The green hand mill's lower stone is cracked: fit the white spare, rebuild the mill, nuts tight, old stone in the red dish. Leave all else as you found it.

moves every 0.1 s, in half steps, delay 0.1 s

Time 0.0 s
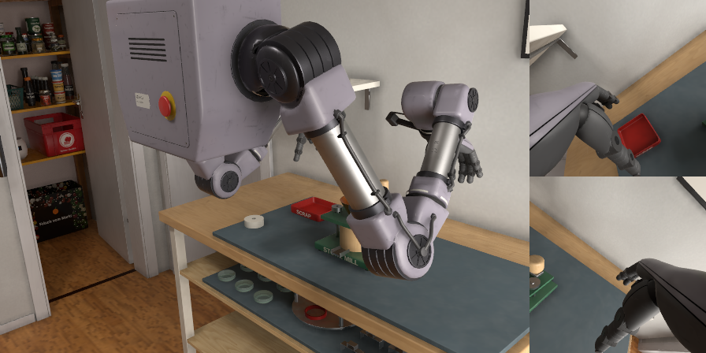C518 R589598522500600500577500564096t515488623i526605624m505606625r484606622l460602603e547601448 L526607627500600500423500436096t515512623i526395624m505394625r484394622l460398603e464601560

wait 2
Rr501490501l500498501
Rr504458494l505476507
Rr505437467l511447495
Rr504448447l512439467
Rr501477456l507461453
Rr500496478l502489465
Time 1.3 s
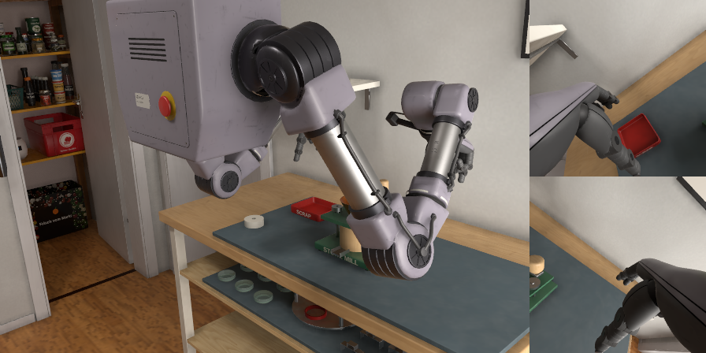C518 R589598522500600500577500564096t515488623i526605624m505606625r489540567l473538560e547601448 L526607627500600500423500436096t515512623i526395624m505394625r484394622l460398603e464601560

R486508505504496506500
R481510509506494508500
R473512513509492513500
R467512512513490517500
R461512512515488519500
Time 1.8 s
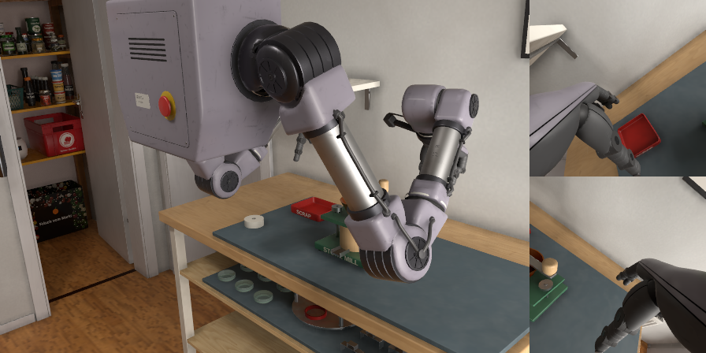C518 R585600524494600505573502568096t515488623i526605624m505606625r489540566l473538560e546601446 L526607627500600500423500436096t515512623i526395624m505394625r484394622l460398603e464601560

R457510514517488523500
R451510513519488527500
R447506513522488531500
R441502511524488535500
R440496507526490539500
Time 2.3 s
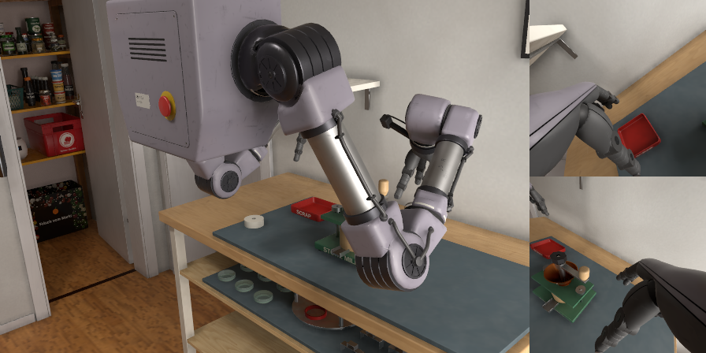C518 R571603528468593520564506577096t515488623i526605624m505606625r489540566l473538560e542603439 L526607627500600500423500436096t515512623i526395624m505394625r484394622l460398603e464601560

R440488505528492544500
R444478501529494550500
R450472497529498554500
R456464492531500560500
R467456488531504564500
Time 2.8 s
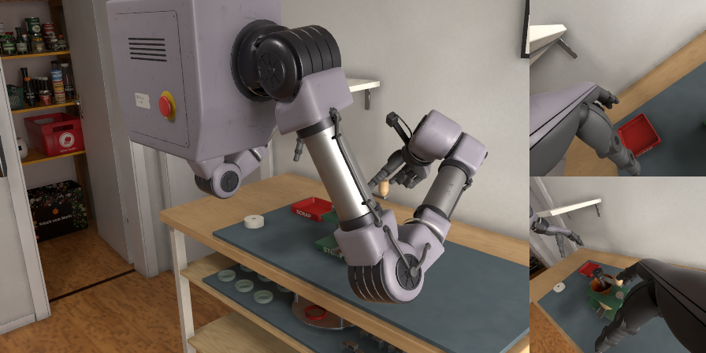C518 R556598529436569535557511582096t515488623i526605624m505606625r489540566l473538560e538603432 L526607627500600500423500436096t515512623i526395624m505394625r484394622l460398603e464601560

R483448483530508568500
R501440478530512574500
R525436473530518580500
R552432471530524584500
R582428468531530590500
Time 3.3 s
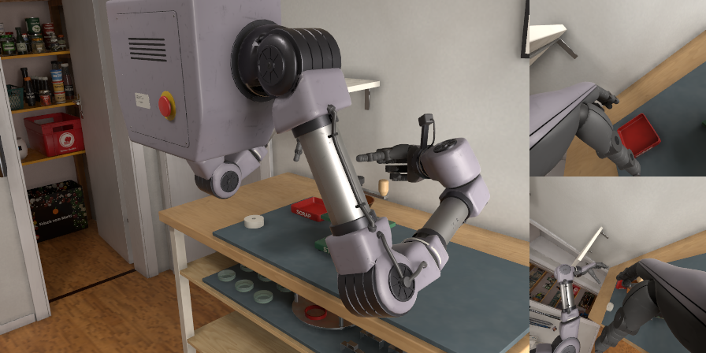C518 R554579524416501555553525581096t515488623i526605624m505606625r489540566l473538560e533601419 L526607627500600500423500436096t515512623i526395624m505394625r484394622l460398603e464601560

R614424464531534598500
R646424460530538606500
R677428453534540616500
R697436444537540626500
R700450438541536628500
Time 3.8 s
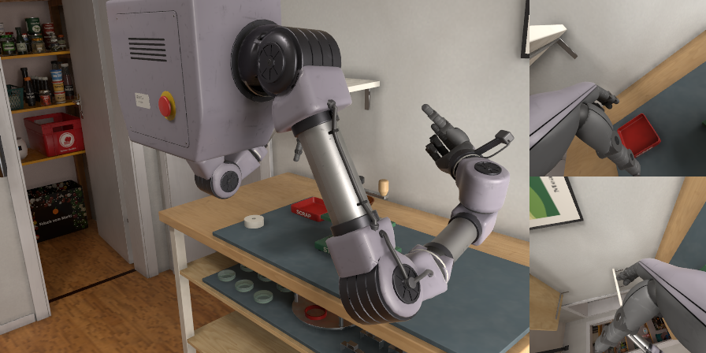C518 R592557515474428564542551575096t515488623i526605624m505606625r489540566l473538560e535598414 L526607627500600500423500436096t515512623i526395624m505394625r484394622l460398603e464601560

R690470434545532627500
R672492433549528625500
R649514438552524621500
R627534445554522617500
R605552451556520615500
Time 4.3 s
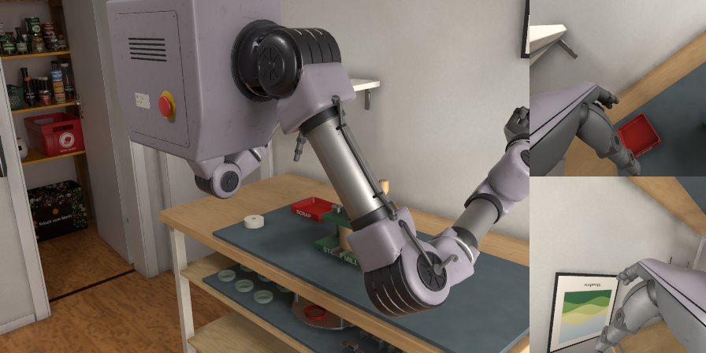C518 R641555497571435529504544590096t515488623i526605624m505606625r489540566l473538560e545594414 L526607627500600500423500436096t515512623i526395624m505394625r484394622l460398603e464601560

R580564460556520615500
R556570471552520609500
R531570482549520605500
R511570489545520600500
R494564494541522596500
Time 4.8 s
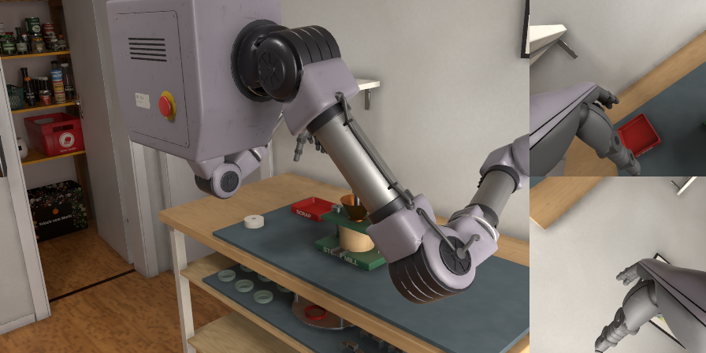C518 R658574488599511502498501600096t515488623i526605624m505606625r489540566l473538560e552591415 L526607627500600500423500436096t515512623i526395624m505394625r484394622l460398603e464601560

R482558495535522590500
R472544497530524584500
R468534494526526579500
R470520492520528567500
R475512489517528561500
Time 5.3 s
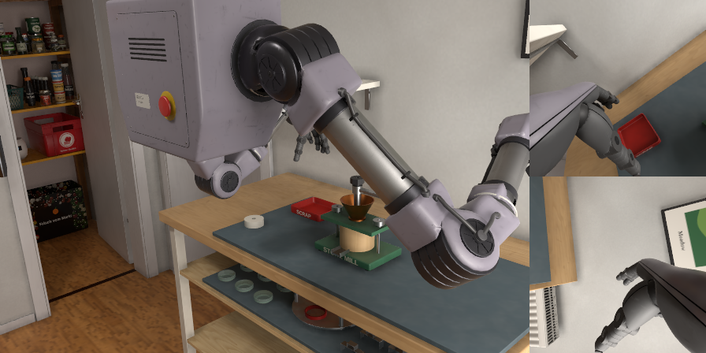C518 R651591486557582499531480593096t515488623i526605624m505606625r489540566l473538560e561585416 L526607627500600500423500436096t515512623i526395624m505394625r484394622l460398603e464601560

R477504487513528553500
R483496487510528545500
R485494487508526540500
R489492487506524532500
R491490487505522526500
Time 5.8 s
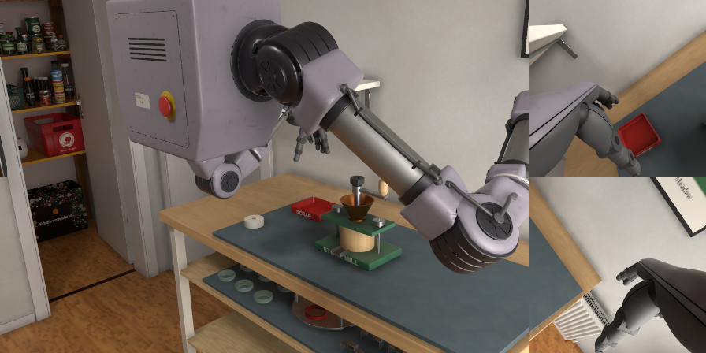C518 R644592483517598499559491580096t515488623i526605624m505606625r489540566l473538560e566580416 L526607627500600500423500436096t515512623i526395624m505394625r484394622l460398603e464601560

R491492489503518522500
R494492492503514518500
R496494494501510512500
R498496496502508508500
R498498498
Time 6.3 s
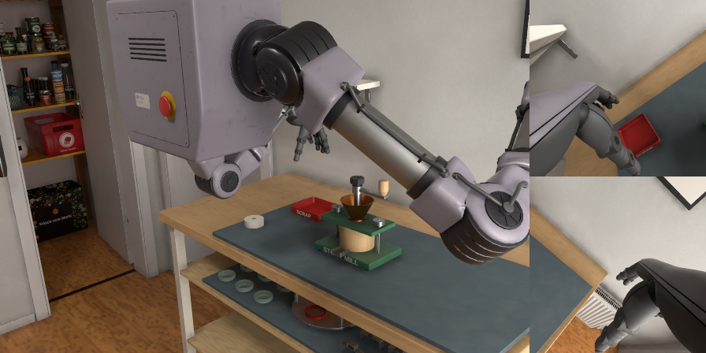C518 R642590480501600500570499571096t515488623i526605624m505606625r489540566l473538560e568577416 L526607627500600500423500436096t515512623i526395624m505394625r484394622l460398603e464601560

hold
hold
hold
B499502501
B497508503
B494518507
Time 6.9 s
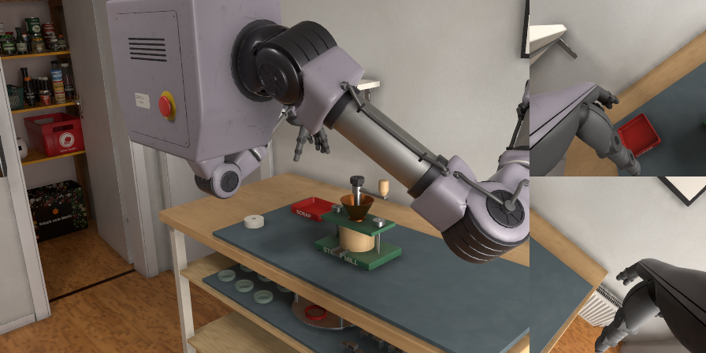C518 R642589480500600500571500571096t515488623i526605624m505606625r489540566l473538560e568577416 L526607627500600500423500436096t515512623i526395624m505394625r484394622l460398603e463601560

B491528512
B488538517
B484547521
B482554523
B480559525
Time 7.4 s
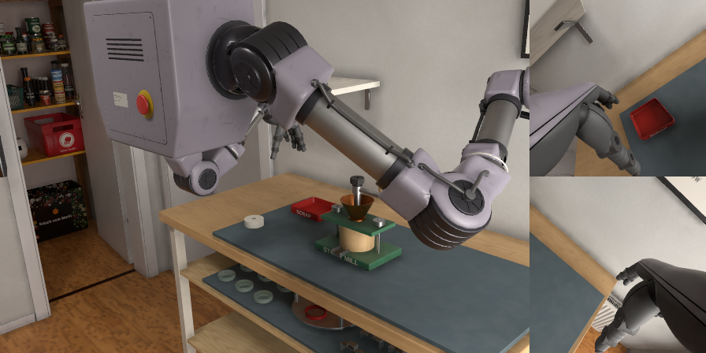C518 R625589500500600500567500574096t515488623i526605624m505606625r489540566l473538560e553577434 L502607640500600500427500432096t515512623i526395624m505394625r484394622l460398603e439601571

B478564527
B477566529
B476568530
R498502500 B477567529
B477566528
